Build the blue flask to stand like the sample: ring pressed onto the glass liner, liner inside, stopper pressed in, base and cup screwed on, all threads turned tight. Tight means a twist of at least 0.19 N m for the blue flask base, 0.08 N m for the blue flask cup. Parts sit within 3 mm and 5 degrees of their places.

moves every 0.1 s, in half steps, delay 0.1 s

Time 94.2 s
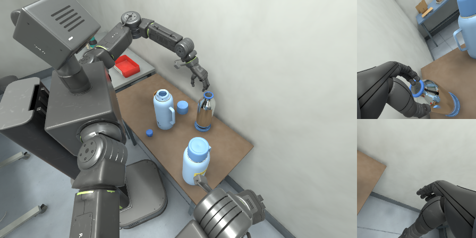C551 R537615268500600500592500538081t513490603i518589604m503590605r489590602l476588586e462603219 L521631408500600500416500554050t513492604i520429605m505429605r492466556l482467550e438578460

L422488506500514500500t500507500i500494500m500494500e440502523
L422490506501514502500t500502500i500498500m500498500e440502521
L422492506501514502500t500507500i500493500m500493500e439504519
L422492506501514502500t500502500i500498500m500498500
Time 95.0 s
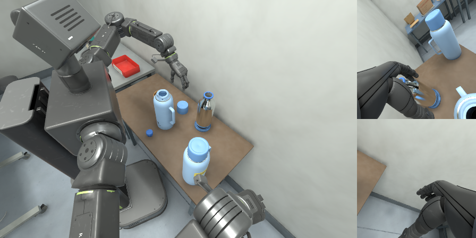C551 R537615268500600500592500538081t513490603i518589604m503590605r489590602l476588586e462603219 L495628410501600500426501567074t513504605i520417606m505418605r492466556l482467550e416582467

L418502508501512502500t500507499i500493499m500493500
L417506506500512500500
L422520506498512501500m500496500
L432530505499510503500
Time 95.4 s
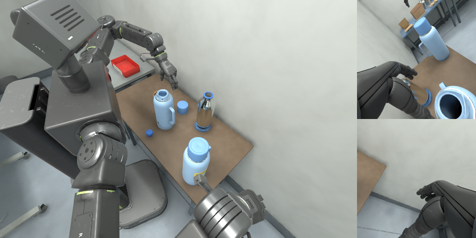C551 R537615268500600500592500538081t513490603i518589604m503590605r489590602l476588586e462603219 L483629411501600500430501571081t513510603i520411604m506412605r492466556l482467550e406585468

L455528503
hold
hold
hold
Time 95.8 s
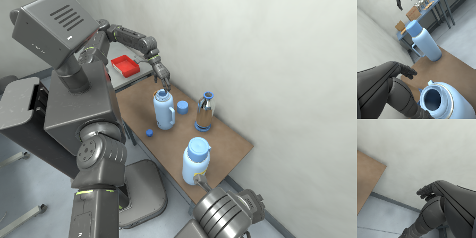C551 R537614269500600500592500538081t513490603i518589604m503590605r489590602l476588586e462603219 L476633411500600500432500574081t513511603i520411604m506411605r492466556l482467550e398589468

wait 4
L498500501
hold
hold
hold
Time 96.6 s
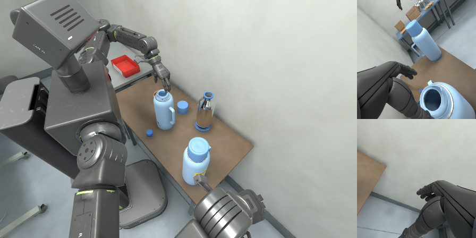C551 R537615268500600500592500538081t513490603i518589604m503590605r489590602l476588586e462603219 L476633411500600500432500574081t513511603i520411604m506411605r492466556l482467550e398589468

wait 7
L497518503
L498538505
L498556505
L497562503
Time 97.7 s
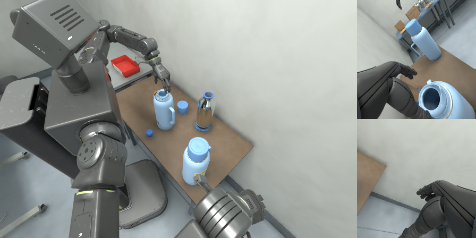C551 R537615268500600500592500538081t513490603i518589604m503590605r489590602l476588586e462603219 L476637412499600500432500574081t513511603i520411604m506411605r492466556l482467550e398591468

L498562501
L497554499
L497536499
hold
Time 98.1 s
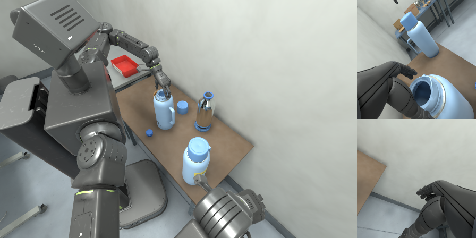C551 R537615268500600500592500538081t513490603i518589604m503590605r489590602l476588586e462603219 L476647412499600500432500574081t513511603i520411604m506411605r492466556l482467550e399593468

hold
Lt500492501i499506501m500502500
Lt500487501i499511501m500508500
Lt500484501i500514501m500511500
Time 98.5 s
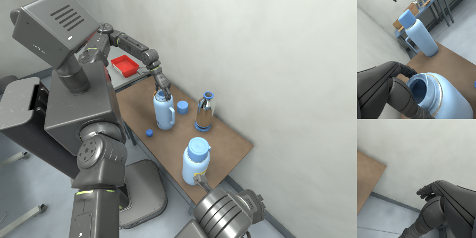C551 R537615268500600500592500538081t513490603i518589604m503590605r489590602l476588586e462603219 L476648412500600500432500574081t513509604i520413605m506411605r492466556l482467550e399593468

Lt500487500i500512500m500511500
Lt500497500i500499500m500501500
Lt500484500i499505501m500506500r500500499l500500499
Lt501471498i499512501m500513500r500500497l500500498
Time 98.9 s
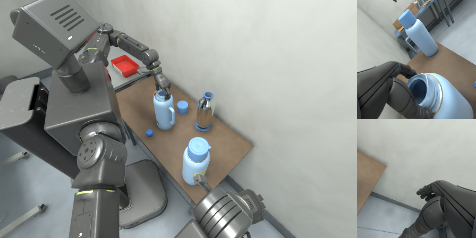C551 R537615268500600500592500538081t513490603i518589604m503590605r489590602l476588586e462603219 L476648412500600500432500574067t513499604i520422605m506418605r492466556l482467550e399593468

L498500501t503463494i499520500m500518499
Lt503465494i499521500l501500498
Lt503464493i498522499m500518498r500500498l501500498
Lr500500498
Lr500500498l500500498
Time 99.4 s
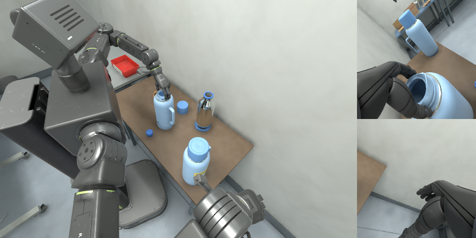C551 R537615268500600500592500538081t513490603i518589604m503590605r489590602l476588586e462603219 L476648412500600500432500574063t513496605i521421605m506420605r492466552l483467547e399593468

hold
Lr500500498l500500498
L498496501
L498470501502498499500
L500440500502492499500r499499498l500499499
L499402498499482498500e485472495
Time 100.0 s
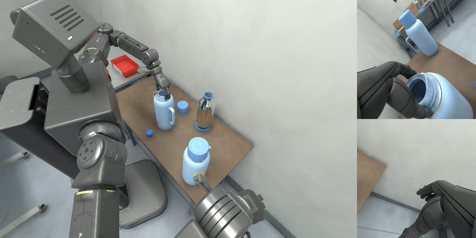C551 R537615269500600500592500538081t513490603i518589604m503590605r489590602l476588586e462603219 L476647412500600500432500573063t513496605i520422605m506420605r492467549l482467544e399593468

L501378497499472498500e490466495
L504364499499466498500
L508362497500460500500t504463492r500499499l500499499
L512366498498458501500
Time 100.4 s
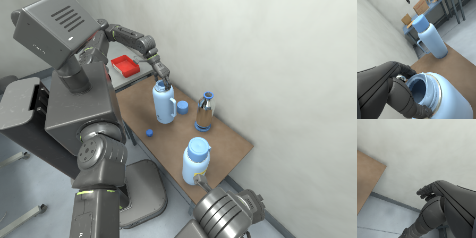C551 R537614268500600500592500538081t513490603i518589604m503590605r489590602l476588586e462603219 L477628412500600500423500563063t513496605i520422605m506420605r491466548l482466544e397588467

L516370498498456501500
L520374497500454500500
L525378498500454500500
L532384495500454500500e547422482
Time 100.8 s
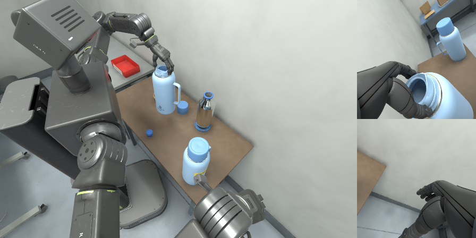C551 R537615269500600500592500538081t513490603i518589604m503590605r489590602l476588586e462603219 L480606412500600500409500541062t514496605i520421605m506420605r492465547l482465543e401579466

L540390494500454500500e546412473
L550398493499454498500e540396458
L561404491501454497500e538390446
L573414491501454497500e541386435
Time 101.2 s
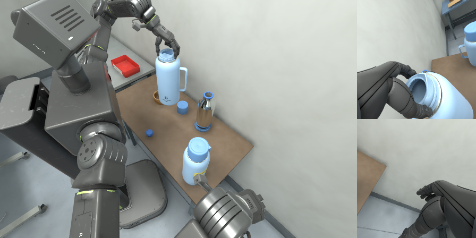C551 R537615269500600500592500538081t513490603i518589604m503590605r489590602l476588586e462603219 L486587411499600500401499515062t514496605i520421605m506420605r492465547l482465543e409565462

L584422492502454499500e553398428
L599438491500454500500e565406420
L609450489501454497500e574416410
L619464490501454497500e586432408
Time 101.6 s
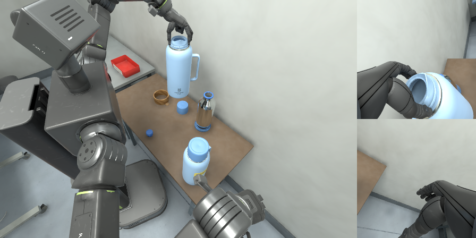C551 R537615268500600500592500538081t513490603i518589604m503590605r489590602l476588586e462603219 L500573409499600500401499487062t514496605i520421605m506420605r492465547l482465543e418546450

L626478490501454497500e598450404
L629494488501458497500e604464398
L628508489501462497500e606482399
L607522490501470497500e592498419
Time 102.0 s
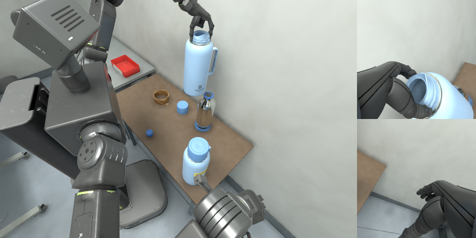C551 R537615268500600500592500538081t513490603i518589604m503590605r489590602l476588586e462603219 L522568407499600500408499461062t514496605i520421605m506420605r492465547l482465543e434536434

L578534494501476497500
L542530500t502464493r500499500
L516518503501494497500
hold
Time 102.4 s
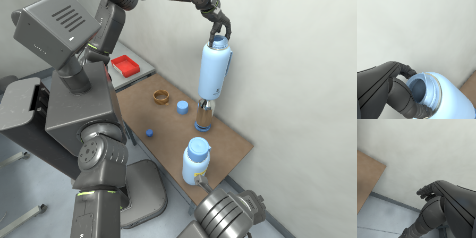C551 R537615268500600500592500538081t513490603i518589604m503590605r489590602l476588586e462603219 L538572405499600500415499447062t514496605i520421605m506420605r492465547l482465543e447536422

hold
hold
hold
hold
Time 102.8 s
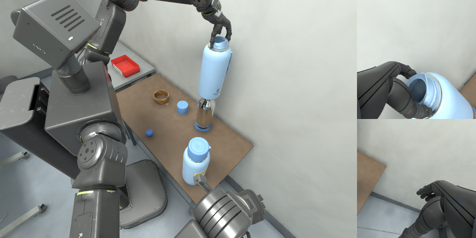C551 R537615268500600500592500538081t513490603i518589604m503590605r489590602l476588586e462603219 L538573406500600500416500446063t513496605i520421605m506420605r492464547l482465543e448537422

L498520505499494498500
L497542510499486498500
L497572510499474498500
L498590505500466500500e522508484
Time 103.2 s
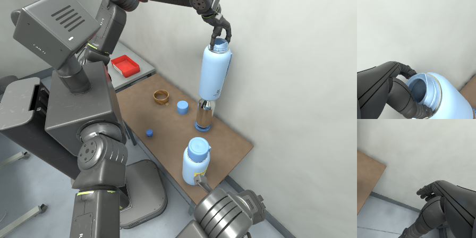C551 R537615268500600500592500538081t513490603i518589604m503590605r489590602l476588586e462603219 L539576406500600500417500444063t513496605i520421605m506420605r492464547l482465543e448537423

L496602501500460500500e529510475
L496604499500456500500e536512468
L496606499500456500500
L496606501500456500500e552536484
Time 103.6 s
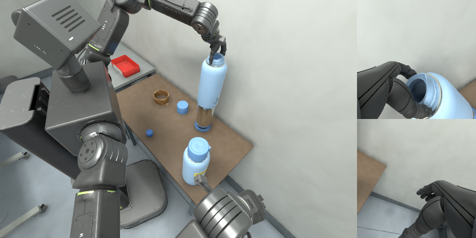C551 R537615268500600500592500538081t513490603i518589604m503590605r489590602l476588586e462603219 L539593407500600500432500427063t513496605i520421605m506420605r492464547l482465543e452539420

L496606501500456500500
L496606501500456500500
L496606501500456500500
L496604501500456500500
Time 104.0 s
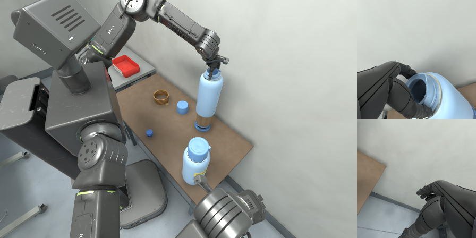C551 R537615268500600500592500538081t513490603i518589604m503590605r489590602l476588586e462603219 L539614407500600500456500410063t513496605i520422605m506420605r492464547l482465543e463547416

L496602501500458500500
L496596499500460500500
L496578501502470499500
L496558499501480497500e528546496
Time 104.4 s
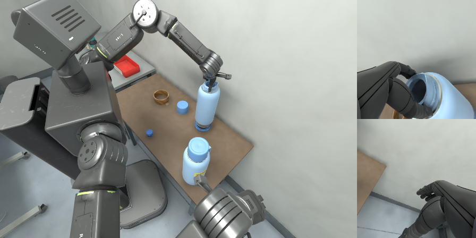C551 R537615268500600500592500538081t513490603i518589604m503590605r489590602l476588586e462603219 L539632407500600500480500402063t513496605i520422605m506420605r492464547l482465543e472557412

L496540501499490498500
L496534501
L496530501
L498530501500500500500
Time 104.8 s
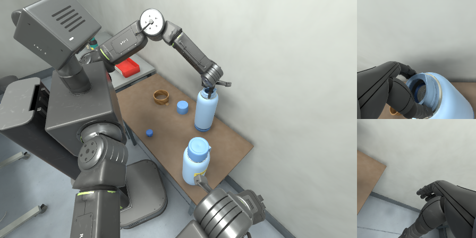C551 R537615268500600500592500538081t513490603i518589604m503590605r489590602l476588586e462603219 L539640407500600500487500401063t513496605i520422605m506420605r492464547l482465543e474561413

L498520501
Lt501464493i497522499m501517499
hold
hold
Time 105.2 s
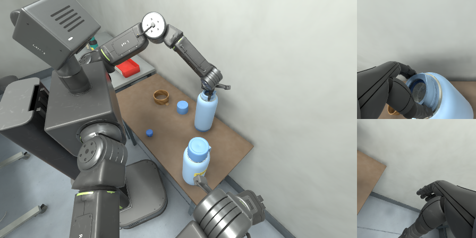C551 R537615268500600500592500538081t513490603i518589604m503590605r489590602l476588586e462603219 L539643406501600500487500401063t513496605i520422605m506421605r492464547l482465543e475563413

hold
L496506501500520500500
L494506502498542501500
L495508504498568501500e476500564
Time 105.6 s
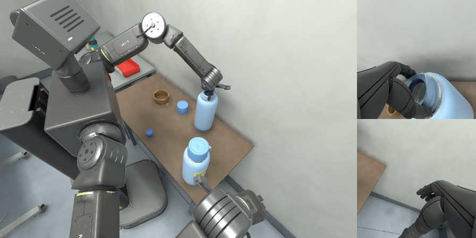C551 R537615268500600500592500538081t513490603i518589604m503590605r489590602l476588586e462603219 L539643406501600501485501401063t513496604i520422605m506421605r492464547l482465543e475563413

L495504504498582501500e469518592
L494502502498590501500e462526602
L497502503498594501500e459532599
L497502503498594501500
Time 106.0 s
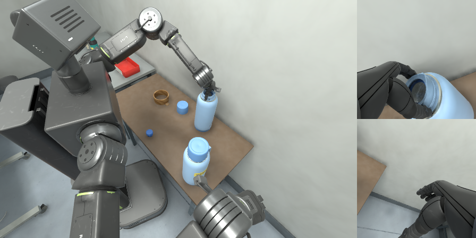C551 R537615268500600500592500538081t513490603i518589604m503590605r489590602l476588586e462603219 L539643407500600500444500417063t512496604i520422605m506421605r492464547l482465543e470564425

L497502503499596498500
L497502503499596498500
L496502501498596501500
L499502503498594501500e461540558
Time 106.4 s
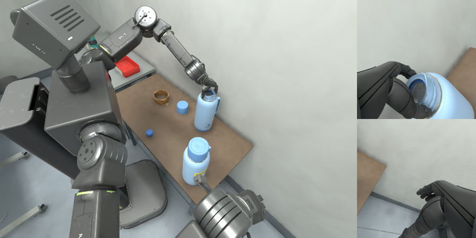C551 R537615268500600500592500538081t513490603i518589604m503590605r489590602l476588586e462603219 L539643407500600500409500459063t512496604i520422605m506421605r492464547l482465543e462567439

L499504503498594501500
L499504504498594501500
L498504505500594500500
L499504504500594500500
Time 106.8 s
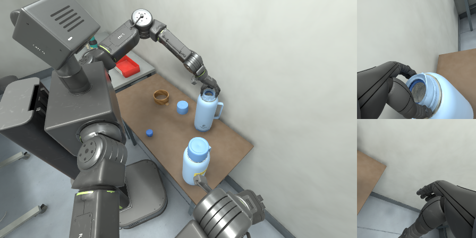C551 R537615268500600500592500538081t513490603i518589604m503590605r489590602l476588586e462603219 L539643407499600500402499520063t512496604i520422605m506420605r492464547l482465543e455575449

L499504503498594501500t503463493
L499504503498596501500
L499504503498596501500
L498504501498596501500e538562474
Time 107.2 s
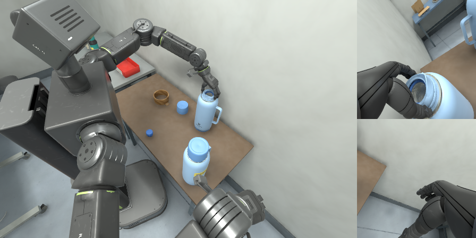C551 R537615268500600500592500538081t513490603i518589604m503590605r489590602l476588586e462603219 L539643407500600501427499569063t513496605i520422605m506421605r492464547l482465543e456588451

L497504499498594501500
Re500494500 L499502498498586501500e554524449
Re502504499 L499502498500572500500
L499502498500546500500
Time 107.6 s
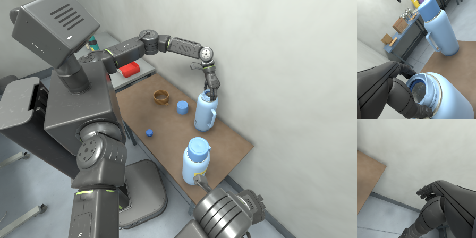C551 R537615268500600500592500538081t513490603i518589604m503590605r489590602l476588586e461603219 L539644407500600500467500594063t514496605i520422605m506421605r492464547l482465543e462594446

hold
hold
hold
L498502501500502500500
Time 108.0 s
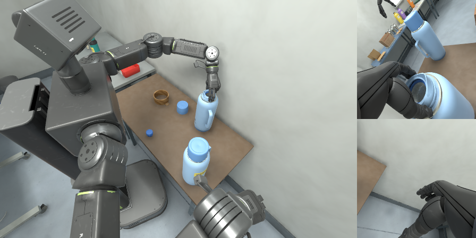C551 R537615268500600500592500538081t513490603i518589604m503590605r489590602l476588586e462603219 L539644407500600500486500599063t514496605i520422605m506421605r492464547l482465543e466595442

hold
hold
L497500499
Lt501472497i498516500m500512500
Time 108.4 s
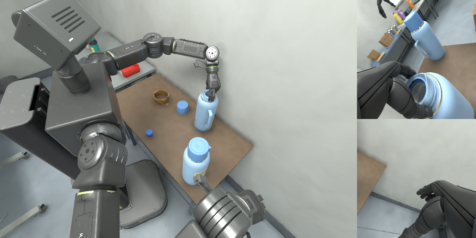C551 R537615268500600500592500538081t513490603i518589604m503590605r489590602l476588586e462603219 L539644407500600500487500599063t514496605i520422605m506421605r492464547l482465543e466595442

Lt500490500i499505500m500504500
L498500501t500501500i500499500m500499500
Li500498500
Lt500501500i500498500m500498500
Lt500501500i500498500m500497500
Lt500505499i500495500m500493500r500501501l500501501
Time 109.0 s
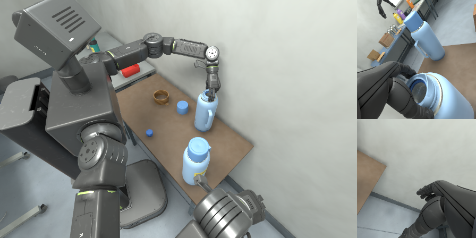C551 R537615268500600500592500538081t513490603i518589604m503590605r489590602l476588586e462603219 L539644407500600500487500599069t514501604i520419605m506419605r492464547l482465543e466595442

Lt499509499m500489500r500502503
Lt499506500i500497500m499489500r500501505l500502504
Lt499501500i500501500r500501504l500501503
L496496501t500499501i499500500m499500500
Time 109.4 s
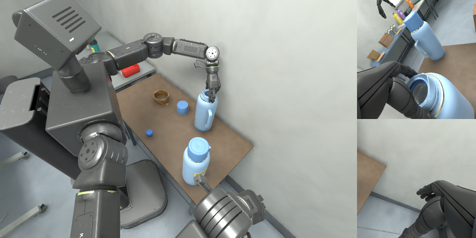C551 R537615268500600500592500538081t513490603i518589604m503590605r489590602l476588586e462603219 L539644407500600500487500599081t513508604i520414605m505408605r492466551l482467545e466595442

L496478501i499500500m500504500r500500502l501501502
L496460501t500502500i500497500m500503500r500500502l501501502
L498446501m500503500l501501502e501468496
L496448501500496500500r500500502
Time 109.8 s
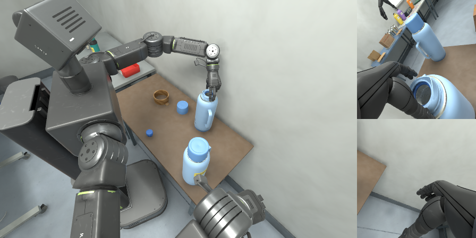C551 R537615268500600500592500538081t513490603i518589604m503590605r489590602l476588586e462603219 L539640407500600500487500599081t513508604i520413605m505411605r492466554l482468548e466593442

L496462501500480500500l500500501
L496478501500460500500
L496492501500438500500
L496496501500426500500l500499501
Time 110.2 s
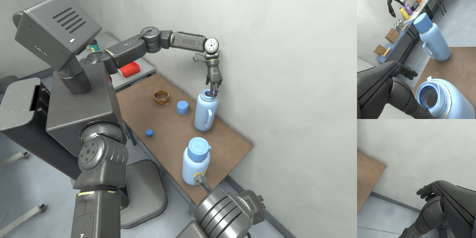C551 R537615268500600500592500538081t513490603i518589604m503590605r489590602l476588586e462604219 L539634407500600501468499595081t513509604i520414605m505412605r492466555l482468549e462588446

L496496501500426500500e458464532
L496496499497436499500
L497496499497458499500
hold
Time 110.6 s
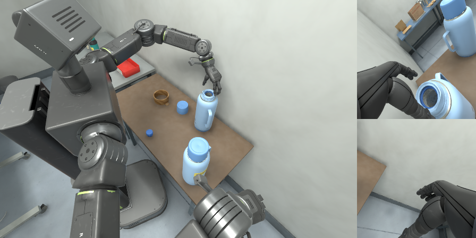C551 R537614268500600500592500538081t513490603i518589604m503590605r489590602l476588586e462603219 L539633407500600500436500577081t513509604i520414605m505412605r492466555l482467550e457583450

L498498501500494500500
hold
hold
L483492489500504500500i500499500
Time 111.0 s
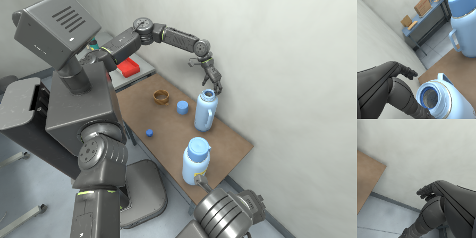C551 R537615268500600500592500538081t513490603i518589604m503590605r489590602l476588586e462603219 L539633407500600500432500574081t513509604i520414605m505412605r492466555l482467550e456582450

L468490475500506500500t500499501i501500500m500502500
L442504457500512500500
L421526443500518500500t500498501i500501500m500502500e475500519
L406548438500524500500t500496501e477506519
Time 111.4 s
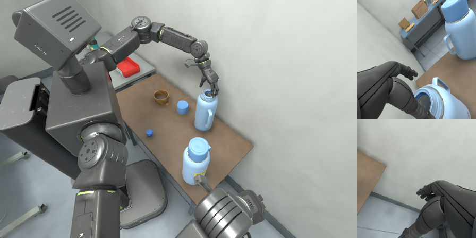C551 R537615268500600500592500538081t513490603i518589604m503590605r489590602l476588586e462603219 L533633402500600500436500577081t513508604i520414605m505414605r492466555l482467550e454581452

L400560440500528500500t500491502i499504501m500504500r500500498l500500498e479512518
L398566445498530501500t500499500i500501500m500501500r500500501l501500500e479518518
L395570450498532501500t500494501i500504501m500504500r500500499l500500499
L394572457498532501500t500502499i500500499m500501500r500500501l500500501
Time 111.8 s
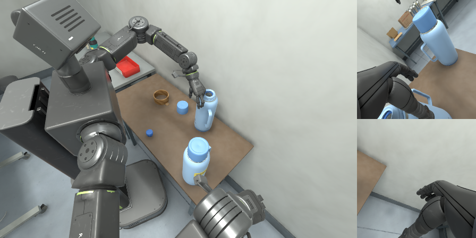C551 R537615268500600500592500538081t513490603i518589604m503590605r489590602l476588586e461603219 L517643392500600500449500586073t513502605i520417606m505417605r492466555l482467549e449582455

L392574464500534500500t500499500i500501500m500502500
L392574470498534501500t500491501i500504501m500506500r500500499l500500499
L391574475499534503500t500501500i500501500m501500500r500500501l501500500e480536516
L390574482499534503500t500497500i500502500m500502500r500500499e479536514
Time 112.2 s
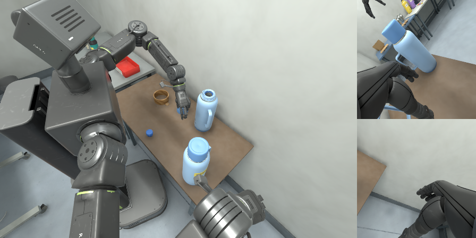C551 R537615268500600500592500538081t513490603i518589604m503590605r489590602l476588586e462603219 L497658385500600500469500595064t513497606i520421606m505421605r492466555l482467549e444589459

L390576488500534500500t500505499i500497499r500500501l500500501e479536512
L390576494500534500500t500504499m500501500e476538515
L391576498500534500500t500495500i500503500m500505500r500500499l500500499
L391576504501532502500t500501499i500501500m500501500r499500500l501500500
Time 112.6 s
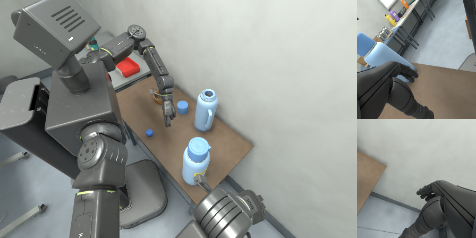C551 R537615268500600500592500538081t513490603i518589604m503590605r489590602l476588586e462603219 L478671383501600500489500599067t513500605i520419606m505422605r492466555l482467550e440595461

L393578508501530502500t500499499i500503500r500500501l500500501e460554514
Re503502501 L395582516500528500500t500498500m500502500r500500501l500500501e444566515
L398582519500524500500t500499500i500500499m500499500e439566513
L416578519500520500500t500497500i500499500m500501500e443564507
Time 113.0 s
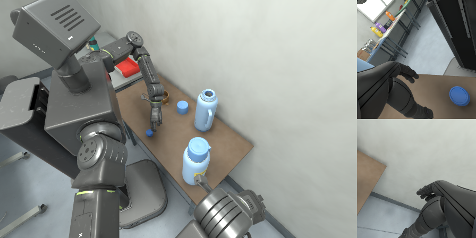C551 R537615268500600500592500538081t513490603i518589604m503590605r489590602l476588586e462603219 L462683384500600500504500600062t513498605i520422606m505424605r492466556l482467550e435603463

L438568516500516500500t500501500i500501500m500499500e459548504
L463546511m500499500
hold
hold
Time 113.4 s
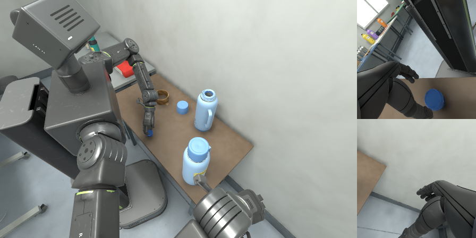C551 R537614268500600500592500538081t513490603i518589604m503590605r489590602l476588586e462603219 L452694387500600500513500599063t513498605i520423606m505423605r492466556l482467550e426612464

hold
hold
L499520504
L498540507
L498556507
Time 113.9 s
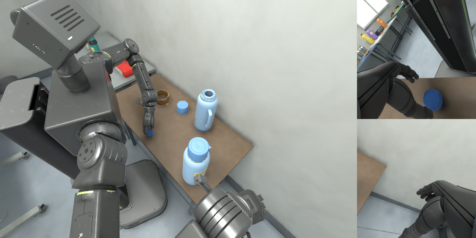C551 R537615268500600500592500538081t513490603i518589604m503590605r489590602l476588586e462603219 L452695387500600500513500599063t513498605i520423605m505423605r492466556l482467550e426613464

L497556503
L498538501500500500500
L498520501
L498504501
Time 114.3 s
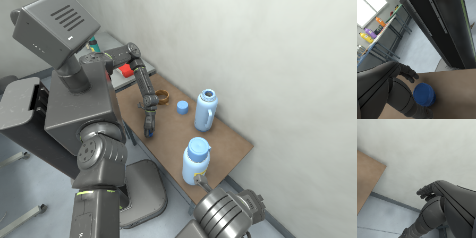C551 R537615268500600500592500538081t513490603i518589604m503590605r489590602l476588586e462603219 L452704388500600500513500599063t513498605i520423606m505423605r492466556l482467550e428617462

Lt500499500i500502500m500503500
Lt500494500i500508500m500508500
Lt500490500i500511500m500512500
Lt500490500i500511500m500512500
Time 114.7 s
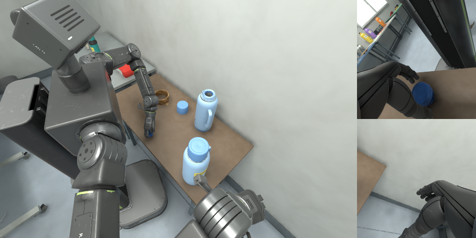C551 R537615268500600500592500538081t513490603i518589604m503590605r489590602l476588586e462603219 L452705388500600500513500599058t513497605i520426606m505426605r492466556l482467550e428618462

Lt500491500i500511500m500511500
Lt500490500i500505500m500505500
Lt500501500i500501500m500501500
Lt501489498i500505499m500505498r500500499l500500499
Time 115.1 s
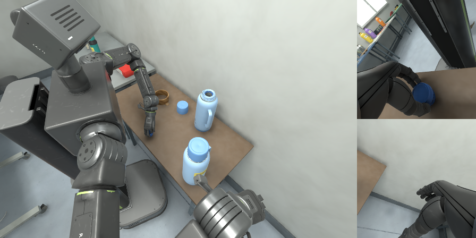C551 R537615268500600500592500538081t513490603i518589604m503590605r489590602l476588586e462603219 L452705388500600500513500599040t513489605i520437606m505437606r492466556l482467550e428618462

Lt502478495i499511497m500511496r500500497l500500498
Lt502470492i499515497m500515495l501500498
Li498514496r500500497l501500498
Lt502469491i498517496m499517495l501500498
